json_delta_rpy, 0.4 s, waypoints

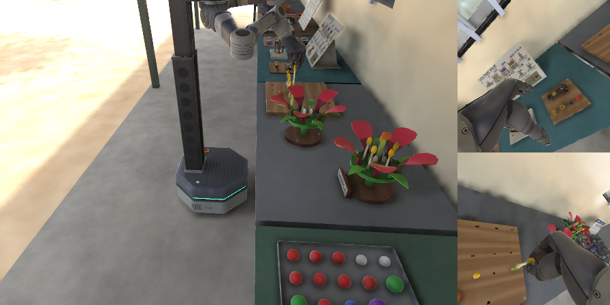R 458 -259 1059, 1 0 -100, 81 -58 0, 3, tips 15 33 125, 16 58 126, 7 44 65, -10 41 58, -21 41 53. L 370 371 1111, -1 0 -100, -100 0 1, 96, tips 15 12 123, 21 -106 124, 4 -106 125, -13 -107 122, -28 -104 102. Base. Camera 272 -1591 1519, -8 81 -58, 100 9 -2

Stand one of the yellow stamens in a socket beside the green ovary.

{"right": {"position": {"x": -0.4, "y": -80.1, "z": 77.6}, "rotation": {"roll": 0.1, "pitch": 0.1, "yaw": -10.3}, "grip": 0.00, "thumb": {"thumb_x": 1.0, "thumb_y": 10.0, "thumb_z": -3.0}, "index": {"index_x": 1.0, "index_y": -9.0, "index_z": -3.0}, "middle": {"middle_x": 0.0, "middle_y": 1.0, "middle_z": -2.0}, "ring": {"ring_x": 0.0, "ring_y": 1.0, "ring_z": -2.0}, "little": {"little_x": 0.0, "little_y": 1.0, "little_z": -1.0}}, "left": {"position": {"x": -0.1, "y": -0.6, "z": 0.4}}, "base": {"forward": -0.2, "left": -0.2, "turn_left": 0.0}}
